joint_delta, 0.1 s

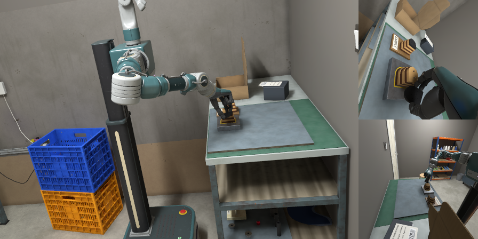R joints 95 83 -109 131 74 -32 -13, 437 -184 946, 30 -2 -95, 47 88 13, 35, tips 15 22 124, 23 72 126, 6 72 125, -10 41 58, -21 41 52. Torso joints 689. Camera 442 -1578 1458, -14 93 -35, 98 9 -15

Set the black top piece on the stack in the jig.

R471494523550276474825485t500507499i500497500m500497499r501500500l500500500
